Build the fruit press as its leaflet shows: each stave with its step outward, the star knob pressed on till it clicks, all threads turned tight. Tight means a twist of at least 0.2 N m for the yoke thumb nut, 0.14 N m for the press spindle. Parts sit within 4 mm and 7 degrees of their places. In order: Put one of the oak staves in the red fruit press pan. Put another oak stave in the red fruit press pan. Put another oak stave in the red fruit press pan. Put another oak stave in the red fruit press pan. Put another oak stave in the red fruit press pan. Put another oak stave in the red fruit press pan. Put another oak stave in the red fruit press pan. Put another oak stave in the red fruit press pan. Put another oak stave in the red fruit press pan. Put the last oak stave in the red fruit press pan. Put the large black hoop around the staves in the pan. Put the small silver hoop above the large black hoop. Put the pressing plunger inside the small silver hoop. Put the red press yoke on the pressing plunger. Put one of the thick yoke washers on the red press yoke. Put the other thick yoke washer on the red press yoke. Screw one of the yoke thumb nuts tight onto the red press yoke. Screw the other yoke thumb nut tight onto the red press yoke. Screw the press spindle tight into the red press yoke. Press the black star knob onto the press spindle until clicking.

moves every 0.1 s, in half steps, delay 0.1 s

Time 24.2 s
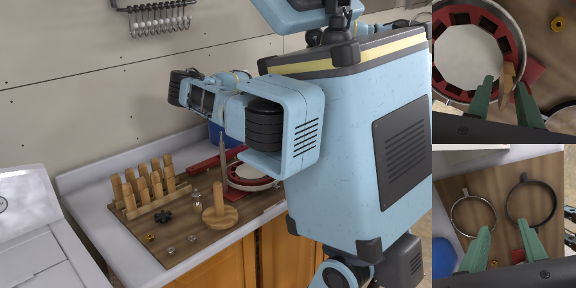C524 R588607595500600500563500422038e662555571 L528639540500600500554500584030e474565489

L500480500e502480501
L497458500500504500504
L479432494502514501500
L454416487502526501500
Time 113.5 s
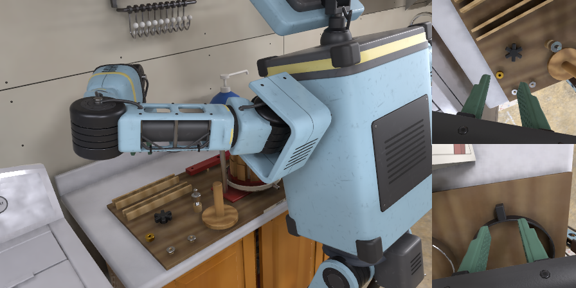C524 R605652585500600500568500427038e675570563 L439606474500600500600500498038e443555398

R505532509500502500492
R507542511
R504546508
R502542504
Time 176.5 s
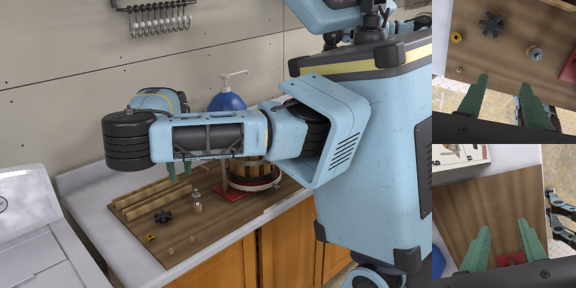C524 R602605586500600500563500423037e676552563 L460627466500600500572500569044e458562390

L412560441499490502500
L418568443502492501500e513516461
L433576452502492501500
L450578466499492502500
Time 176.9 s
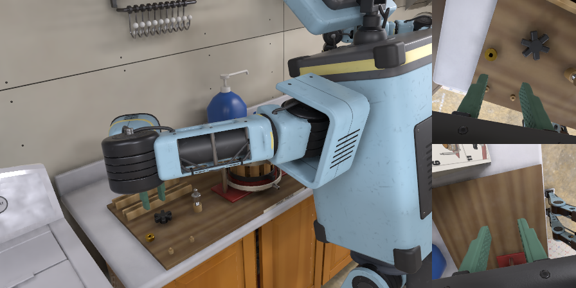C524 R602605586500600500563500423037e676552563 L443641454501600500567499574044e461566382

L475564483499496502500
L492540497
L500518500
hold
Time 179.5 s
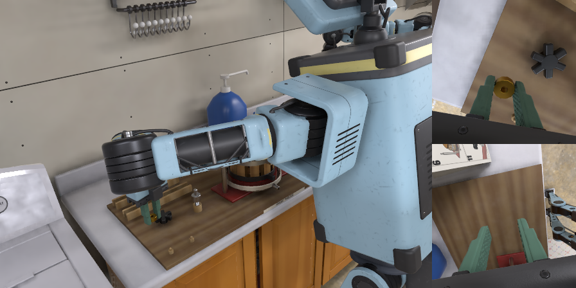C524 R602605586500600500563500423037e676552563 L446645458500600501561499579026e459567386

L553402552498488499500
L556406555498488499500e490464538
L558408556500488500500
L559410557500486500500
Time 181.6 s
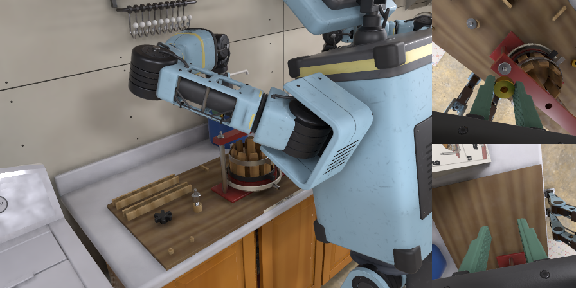C524 R602605586500600500563500423037e676552563 L495595506500600500538500593026e463540436

L500524500e499504502
L502532501e498510503
L502532501e498510503
L502530501
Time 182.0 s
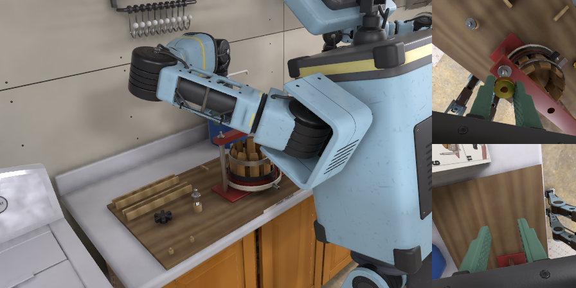C524 R602605586500600500563500423037e676552563 L495600506500600500538500593026e463542437

L502526501
L502514501
L500506500
hold
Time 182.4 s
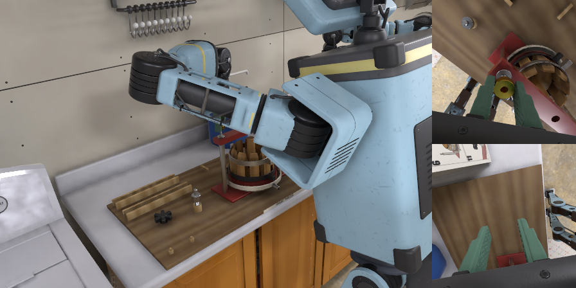C524 R602605586500600500563500423037e676552563 L495605506500600500538500593026e462543437

L498500499498500499500
hold
hold
hold
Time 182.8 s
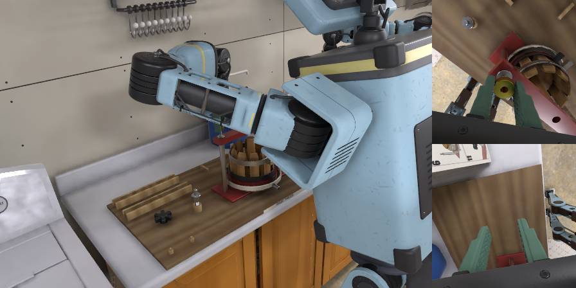C524 R602605586500600500563500423037e676552563 L495605506500600499538500592026e462544437

L502502501
L502506501
L502508501
L501508498
L501508498
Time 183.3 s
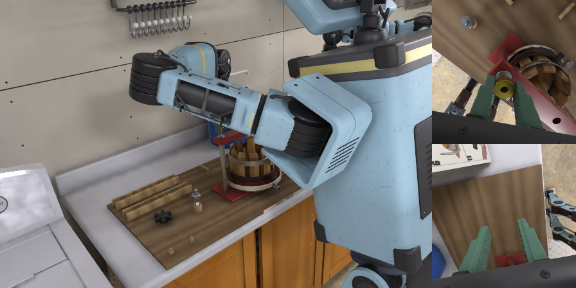C524 R602605586500600500563500423037e676552563 L495606506500600499538500592026e462544438

L500508500
L500508500
L500508500
L500508500
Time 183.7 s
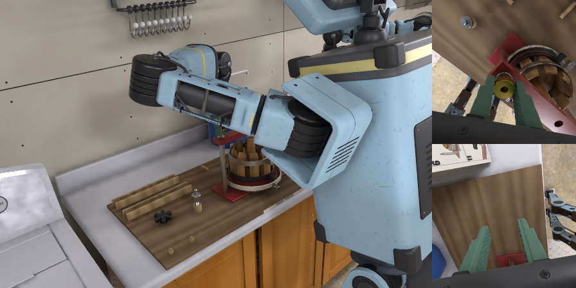C524 R602605586500600500563500423037e676552563 L495608506500600499538501593026e462545438

L500506500
hold
hold
L500504500500546500500
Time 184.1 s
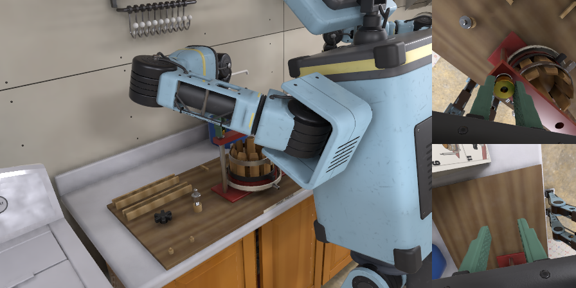C524 R602605586500600500563500423037e676552563 L495608506500600500538500593026e462545438

L498506499500592500500
L498506499500612500500e496514499
L498506499500614500500
L500506500502614501500
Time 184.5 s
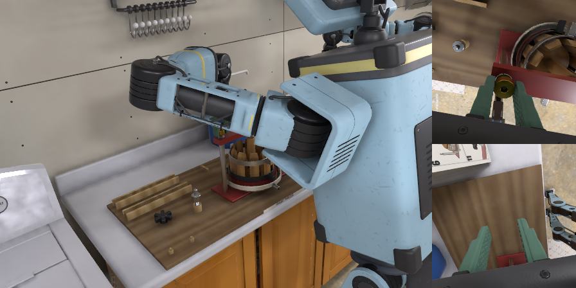C524 R602605586500600500563500423037e676552563 L495608506500600500586500551026e461547438

L500506500502614501500
L500506500500614500500e499510502
L500504500499614502500
L500504500500614503500
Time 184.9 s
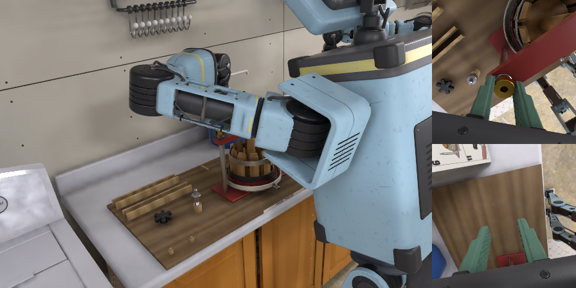C524 R602605586500600500563500423037e676552563 L495609506500600500592500461026e461550438

L500504500500614500500
L500504500500614500500
L500504500502614501500e499508502
L500504500500616503500
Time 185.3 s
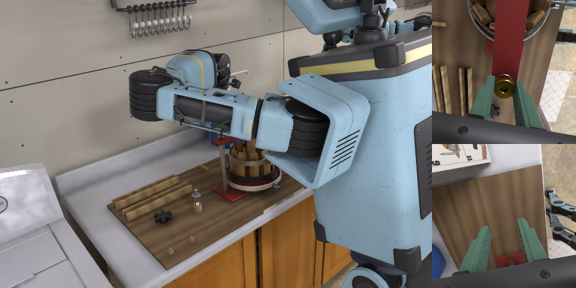C524 R602605586500600500563500423037e676552563 L495609506501600500532500405026e460553438

L500504500500610503500
L500504500500584500500
L500504500500556500500
L500504500500542500500
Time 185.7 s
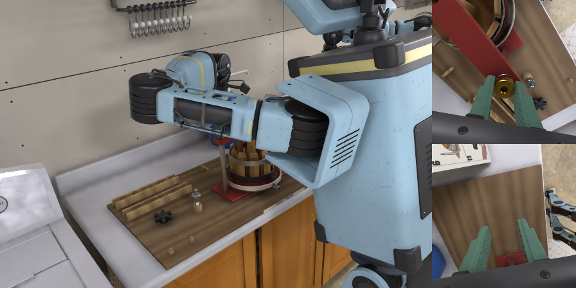C524 R602605586500600500563500423037e676553563 L495609506500600500471500404026e460555438

L500504500500538500500
L500504500500538500500e502498501
L500504500500544500500
L501504498500570500500
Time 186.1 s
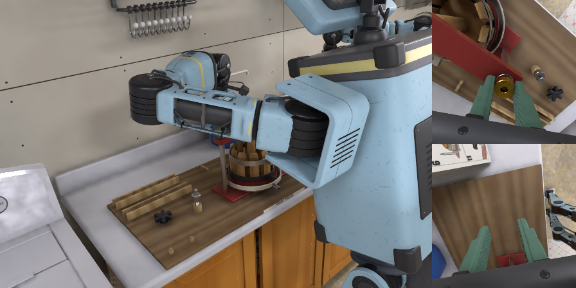C524 R602605586500600500563500423037e676552563 L495609506500600500444500417026e460555438

L501504498499596502500
L501504498499610502500
L501504498500608500500e500506503
L501504498500584500500
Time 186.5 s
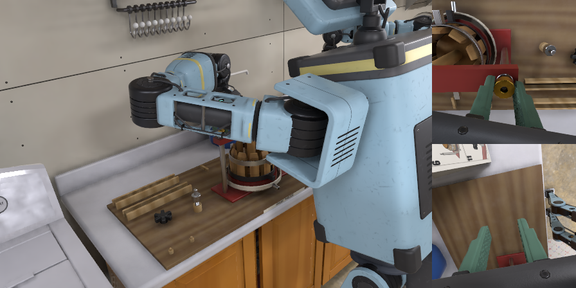C524 R602605586500600500563500423037e676552563 L495609506501600500405501468026e460557438

L501504498500556500500
L501504498500542500500
L501504498499538502500
L501504498499538502500
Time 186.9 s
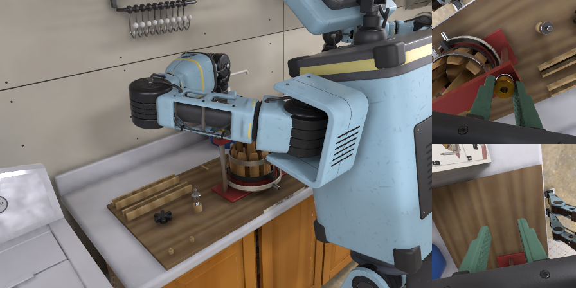C524 R602605586500600500563500423037e676552563 L495609506501600500400501509026e460558438

L500504500500536500500
L500504500500522500500
hold
L500504500500502500500
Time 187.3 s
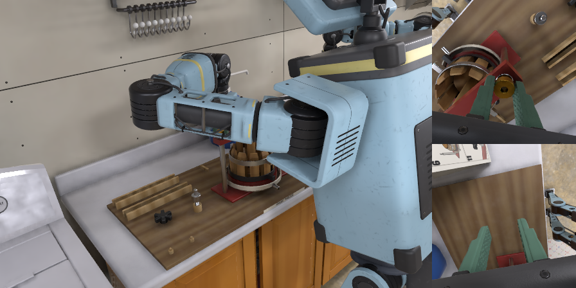C524 R602605586500600500563500423037e676552563 L495609506501600500404501529026e460558439

hold
L500500500
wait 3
L500502500500452500510
L500504500500402500508
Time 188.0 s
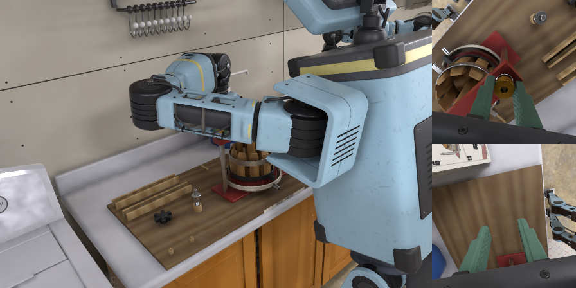C524 R602605586500600500563500423037e676552563 L495609506501600500403501525026e460558439

L500504500500384500500e500492497
L500502500500382500500
L500500500501382498500
L501500498501382498500e501490498
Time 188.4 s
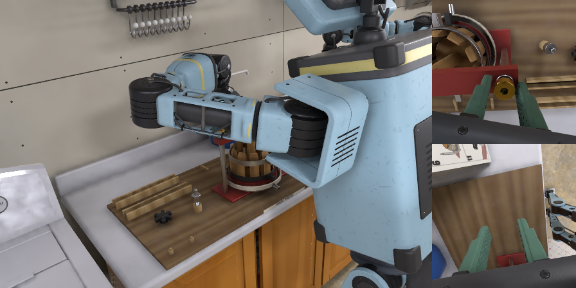C524 R602605586500600500563500423037e676552563 L495609506500600500418500443034e460557438

L500500497498382499500
L500500500498382499500
L499500502501382498500e501488498
L500500500501382498500
